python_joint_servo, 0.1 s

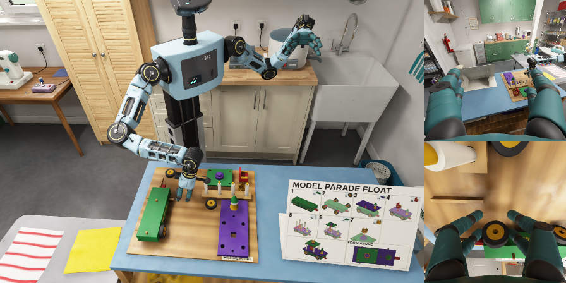R joints 34 52 -50 100 55 -102 77, 408 -322 61, -17 -20 -96, 76 -65 0, 39, tips 19 -27 131, 19 28 131, -19 30 131, -19 -30 131. L joints 11 45 47 117 -66 89 -120, 403 339 501, 60 -79 -17, -80 -59 -7, 112, tips 19 66 131, 19 -66 131, -19 -66 131, -19 66 131. Torso joints 839. Base. Camera 1043 -600 945, -62 43 -66, 60 80 -4
right.servo_j([0.587, 0.913, -0.866, 1.749, 0.955, -1.783, 1.340])
right.gripper.move(0.039)
right.move_thumb(0.019, -0.027, 0.131)
right.move_index(0.019, 0.028, 0.131)
right.move_middle(-0.019, 0.030, 0.131)
right.move_ring(-0.019, -0.030, 0.131)
left.servo_j([0.198, 0.791, 0.822, 2.044, -1.157, 1.561, -2.088])
left.gripper.move(0.112)
left.move_thumb(0.019, 0.066, 0.131)
left.move_index(0.019, -0.066, 0.131)
left.move_middle(-0.019, -0.066, 0.131)
left.move_ring(-0.019, 0.066, 0.131)
torso.move(0.839)
base.move(0.000, 0.000, 0.000)

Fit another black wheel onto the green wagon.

right.servo_j([0.634, 0.825, -0.925, 1.580, 0.887, -1.827, 1.316])
right.move_thumb(0.019, -0.028, 0.131)
right.move_middle(-0.019, 0.014, 0.127)
right.move_ring(-0.019, -0.014, 0.127)
left.servo_j([0.198, 0.790, 0.825, 2.046, -1.155, 1.563, -2.087])
